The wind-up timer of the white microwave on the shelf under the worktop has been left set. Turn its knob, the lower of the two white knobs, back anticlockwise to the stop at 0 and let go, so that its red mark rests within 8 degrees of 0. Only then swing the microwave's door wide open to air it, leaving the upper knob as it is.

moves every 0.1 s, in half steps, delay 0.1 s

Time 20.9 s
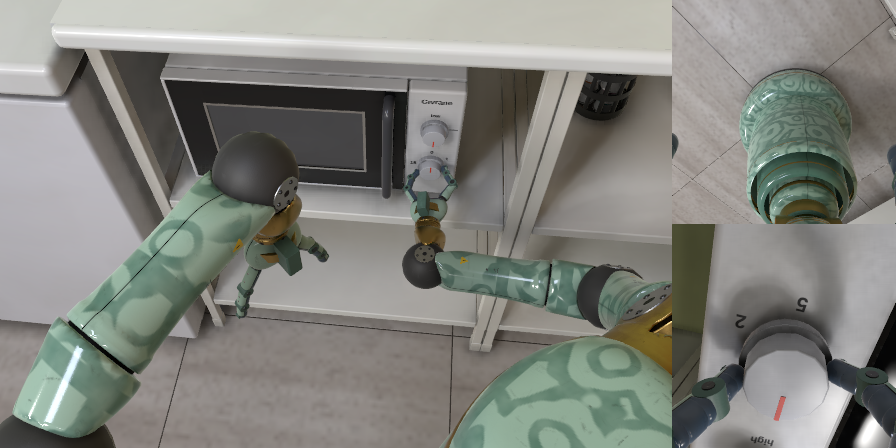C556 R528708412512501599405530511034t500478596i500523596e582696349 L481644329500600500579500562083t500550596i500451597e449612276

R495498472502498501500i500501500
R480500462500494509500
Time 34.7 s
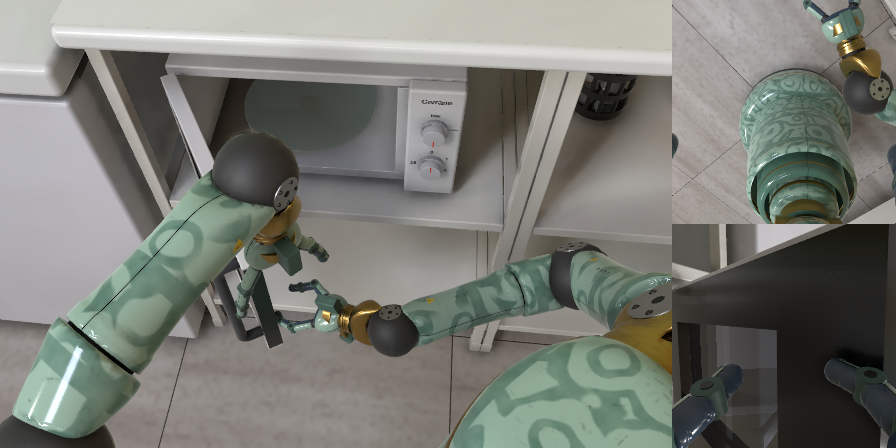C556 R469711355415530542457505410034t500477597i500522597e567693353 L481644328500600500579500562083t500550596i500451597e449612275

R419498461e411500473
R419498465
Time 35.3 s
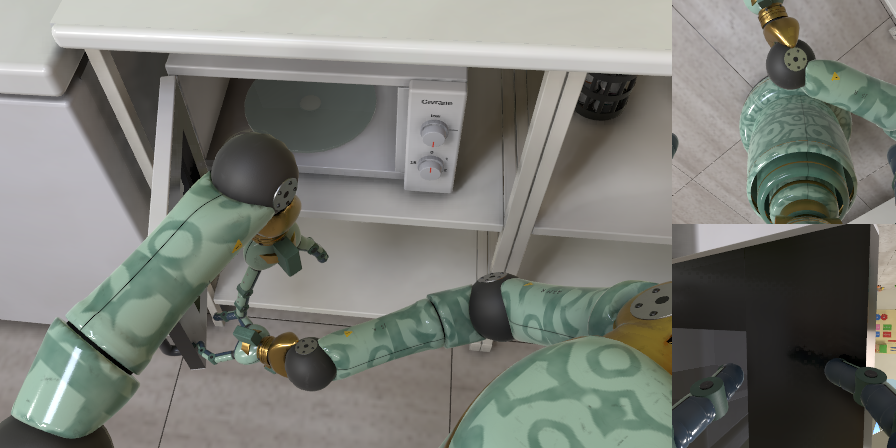C556 R445711347415531542457505410034t500477597i500522597e545692344 L481644328500600500579500562083t500550596i500451597e449612275

R459498494
R469496497
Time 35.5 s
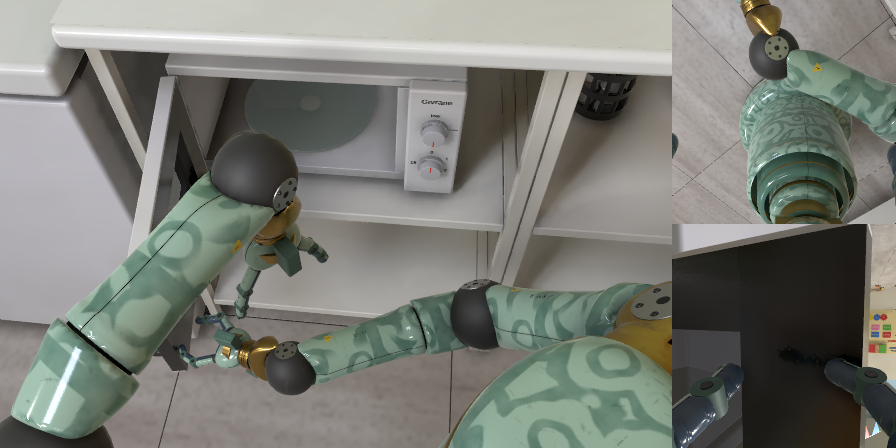C556 R438712346415531542458505410034t500477597i500522597e537690340 L481644328500600500579500562083t500550596i500451597e449612275

R481496498
R490498498
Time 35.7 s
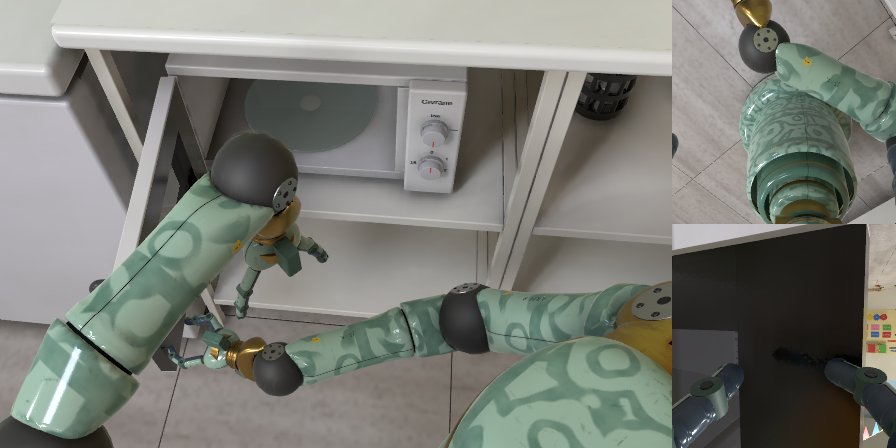C556 R436711345415530542458505410034t500477597i500522597e535689339 L481644328500600500579500562083t500550596i500451597e449612275

hold
R500498500
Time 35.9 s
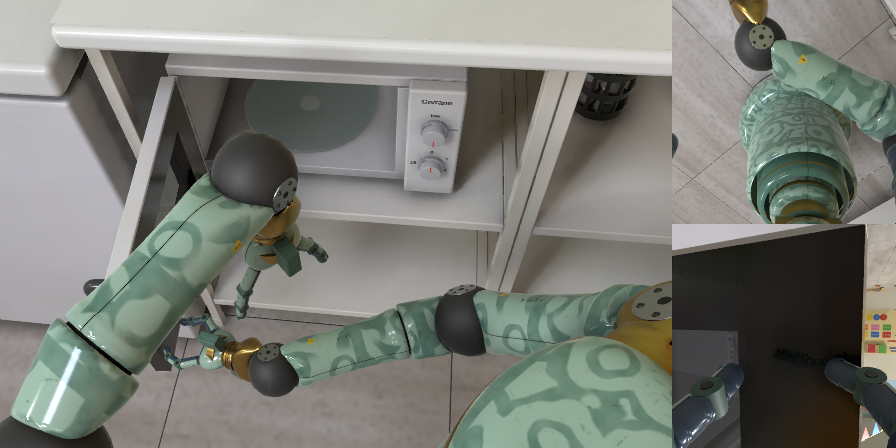C556 R435711345415531542457505410034t500477597i500522597e534689338 L481644328500600500579500562083t500550596i500451597e449612275

hold
hold
hold
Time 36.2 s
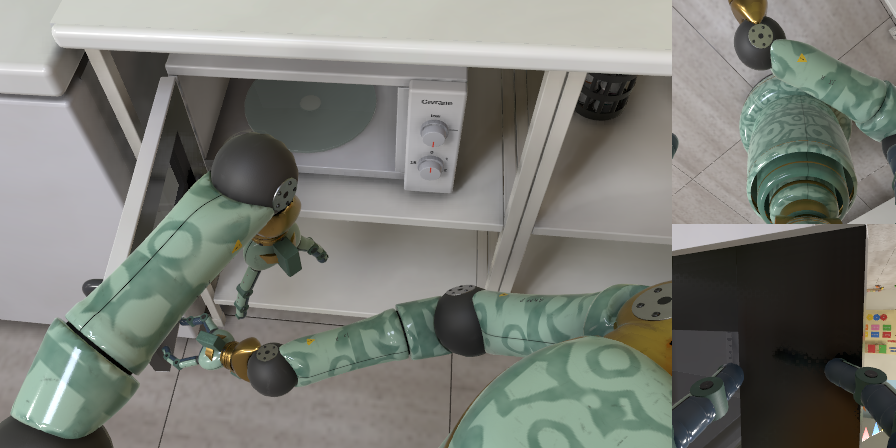C556 R435711345415531542457505410034t500477597i500522597e534688338 L481644328500600500579500562083t500550596i500451597e449612275

R516494494t500494500i500506500
R531492490t500492500i500508500
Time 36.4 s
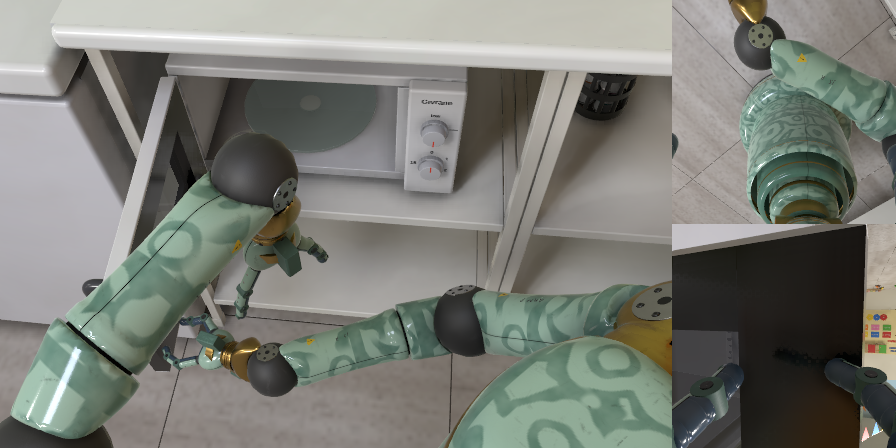C556 R435711345415531542457505410034t500477597i500522597e535689338 L481644328500600500579500562083t500550596i500451597e449612275

R554488483
R573482476
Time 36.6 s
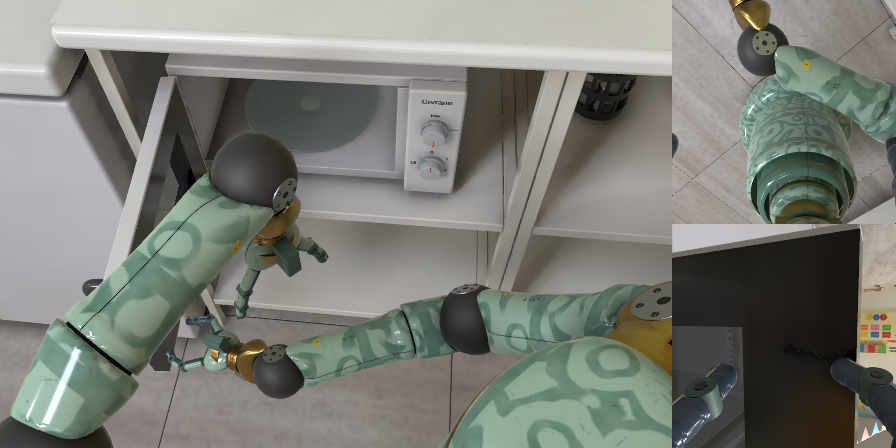C556 R439711344415531542457505410045t500472597i500528597e539691340 L481644328500600500579500562083t500550596i500451597e449612275

R583480472
R580480473e559516525
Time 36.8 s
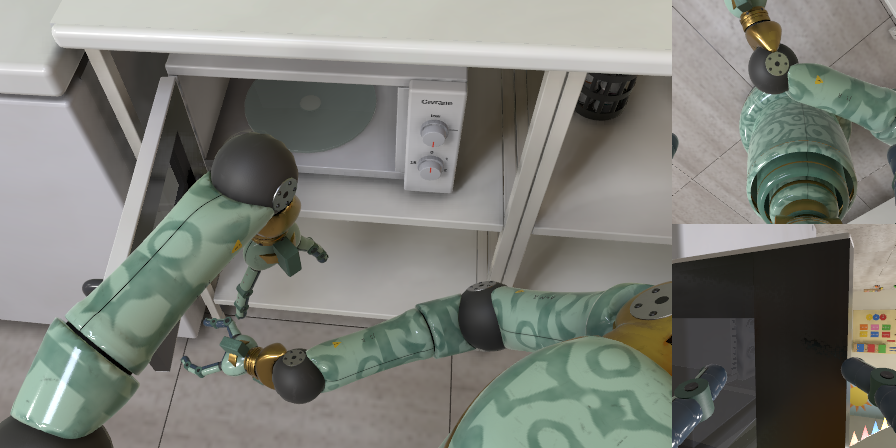C556 R446709342415531542457505410048t500470597i500529597e543693342 L481644328500600500579500562083t500550596i500451597e449612275

R565484479500500500500
R543488487
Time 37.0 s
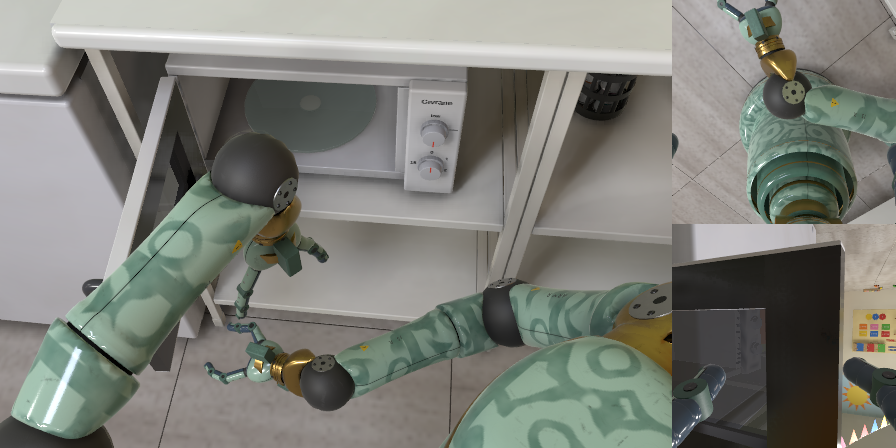C556 R456707338415531542458505410049t500470597i500530597e552695345 L481644328500600500579500562083t500550596i500451597e449612275

R523494493
R508498497
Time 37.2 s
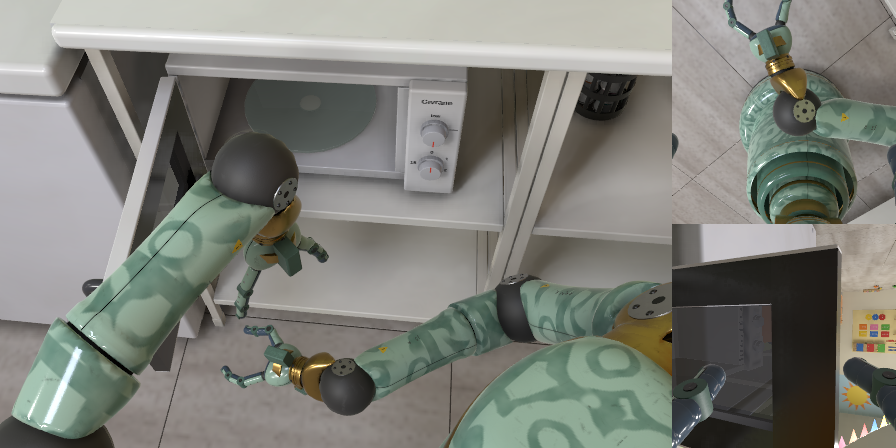C556 R459706337415531542458505410049t500470597i500530597e553695345 L481644328500600500579500562083t500550596i500451597e449612275

hold
hold
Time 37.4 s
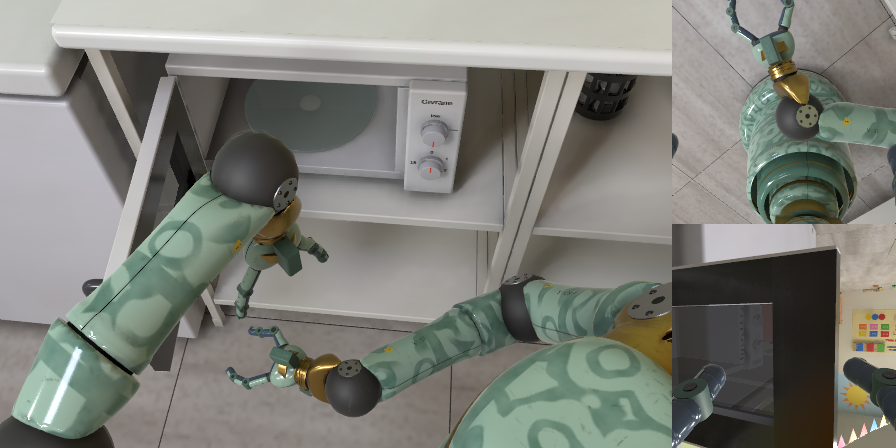C556 R460706337415531542458505410049t500470597i500530597e554696345 L481644328500600500579500562083t500550596i500451597e449612275

hold
hold
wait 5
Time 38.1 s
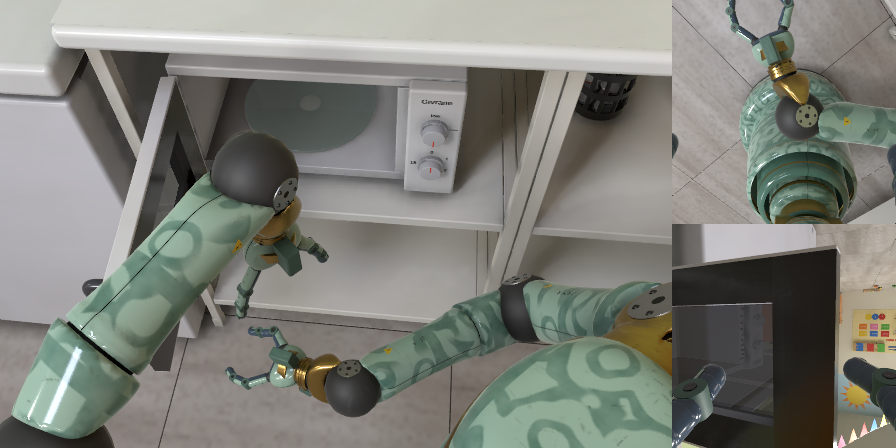C556 R460706337415531542458505410049t500470597i500530597e554696345 L481644328500600500579500562083t500550596i500451597e449612275

hold
hold
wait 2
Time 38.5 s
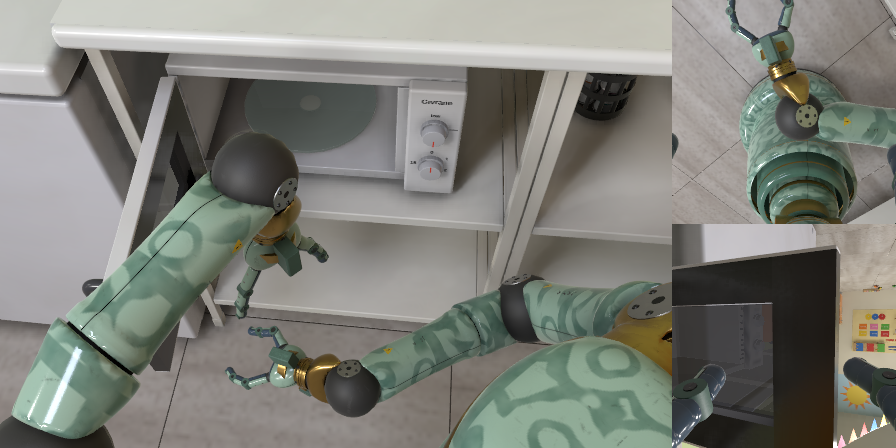C556 R460706337415531542458505410049t500470597i500530597e554696345 L481644328500600500579500562083t500550596i500451597e449612275

hold
hold
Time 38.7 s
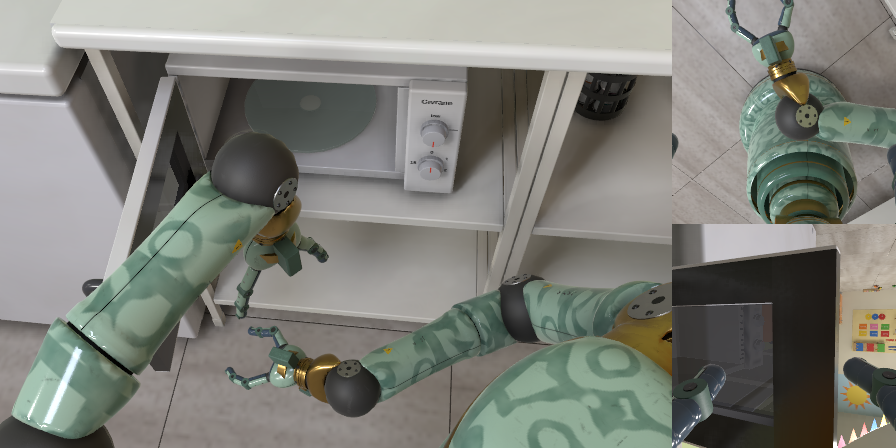C556 R460706337415531542458505410049t500470597i500530597e554696345 L481644328500600500579500562083t500550596i500451597e449612275

done
